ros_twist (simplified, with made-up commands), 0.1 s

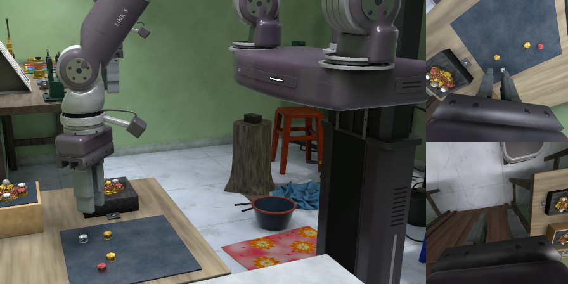R 399 -311 993, 1 0 -100, 0 100 0, 45. L 526 110 869, -1 -1 -100, 65 76 -2, 21. Base. Camera 631 869 1180, -38 -88 -27, -92 40 0

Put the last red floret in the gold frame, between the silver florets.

right_twist: {linear: {x: 0.000, y: 0.003, z: 0.001}, angular: {x: 0.00, y: 0.00, z: 0.00}}
right_gripper: {position: 0.045}
left_twist: {linear: {x: 0.021, y: 0.222, z: -0.028}, angular: {x: -0.02, y: 0.02, z: -0.24}}
left_gripper: {position: 0.021}
cmd_vel: {linear: {x: 0.000, y: 0.000}, angular: {z: 0.00}}
